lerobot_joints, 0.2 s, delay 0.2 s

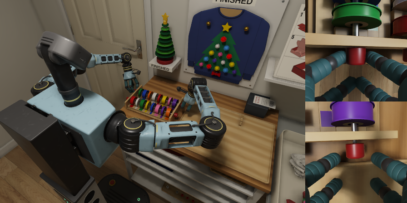R joints 79 60 -82 93 -89 68 -150, 554 -256 61, 23 28 -93, 97 0 24, 36, tips 18 -26 131, 19 26 131, -19 26 131, -19 -26 131. L joints 91 25 -109 54 -49 83 -152, 542 127 39, -30 -39 -87, -94 -3 34, 19, tips 19 17 131, 19 -18 131, -19 -6 131, -19 6 130. Torso joints 639. Base. Camera -219 -510 802, 63 40 -66, 51 -86 -4
{"right_j1.pos": 78.6, "right_j2.pos": 60.0, "right_j3.pos": -81.9, "right_j4.pos": 93.3, "right_j5.pos": -89.3, "right_j6.pos": 68.1, "right_j7.pos": -150.4, "right_grip.pos": 32, "right_thumb_x.pos": 18.4, "right_thumb_y.pos": -26.1, "right_thumb_z.pos": 131.5, "right_index_x.pos": 18.6, "right_index_y.pos": 25.7, "right_index_z.pos": 131.5, "right_middle_x.pos": -18.6, "right_middle_y.pos": 26.2, "right_middle_z.pos": 131.4, "right_ring_x.pos": -18.6, "right_ring_y.pos": -26.0, "right_ring_z.pos": 131.0, "left_j1.pos": 90.9, "left_j2.pos": 24.5, "left_j3.pos": -108.9, "left_j4.pos": 53.5, "left_j5.pos": -48.8, "left_j6.pos": 82.6, "left_j7.pos": -152.4, "left_grip.pos": 17, "left_thumb_x.pos": 18.6, "left_thumb_y.pos": 17.2, "left_thumb_z.pos": 130.7, "left_index_x.pos": 18.6, "left_index_y.pos": -18.2, "left_index_z.pos": 131.4, "left_middle_x.pos": -18.6, "left_middle_y.pos": -6.1, "left_middle_z.pos": 130.5, "left_ring_x.pos": -18.6, "left_ring_y.pos": 6.1, "left_ring_z.pos": 130.5, "t1.pos": 639.0, "forward.pos": 0.0, "left.pos": 0.0, "turn_left.pos": 0.0}

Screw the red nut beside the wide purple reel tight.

{"right_j1.pos": 76.5, "right_j2.pos": 58.7, "right_j3.pos": -82.5, "right_j4.pos": 92.1, "right_j5.pos": -90.2, "right_j6.pos": 65.2, "right_j7.pos": -152.9, "right_grip.pos": 32, "right_thumb_x.pos": 18.4, "right_thumb_y.pos": -26.2, "right_thumb_z.pos": 131.7, "right_index_x.pos": 18.6, "right_index_y.pos": 26.3, "right_index_z.pos": 131.7, "right_middle_x.pos": -18.6, "right_middle_y.pos": 26.3, "right_middle_z.pos": 131.4, "right_ring_x.pos": -18.6, "right_ring_y.pos": -26.4, "right_ring_z.pos": 131.5, "left_j1.pos": 90.9, "left_j2.pos": 24.6, "left_j3.pos": -108.9, "left_j4.pos": 53.7, "left_j5.pos": -48.8, "left_j6.pos": 82.5, "left_j7.pos": -152.3, "left_grip.pos": 4, "left_thumb_x.pos": 18.7, "left_thumb_y.pos": 13.0, "left_thumb_z.pos": 129.1, "left_index_x.pos": 18.6, "left_index_y.pos": -8.8, "left_index_z.pos": 128.6, "left_middle_x.pos": -18.6, "left_middle_y.pos": 0.9, "left_middle_z.pos": 127.4, "left_ring_x.pos": -18.6, "left_ring_y.pos": -0.8, "left_ring_z.pos": 127.4, "t1.pos": 639.0, "forward.pos": 0.0, "left.pos": 0.0, "turn_left.pos": 0.0}
